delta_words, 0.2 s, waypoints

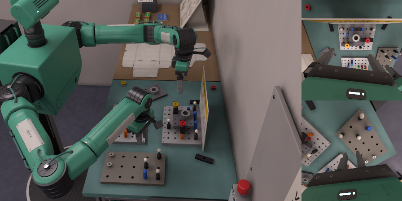R -59 891 788, 0 100 1, -56 1 -83, 27. L 111 788 1011, 0 100 0, -24 0 -97, 110. Camera 1886, -2 66 75, 100 3 0

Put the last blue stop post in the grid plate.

R right 4 down 8 near 60 tipaway 0 L right 0 tipaway 0
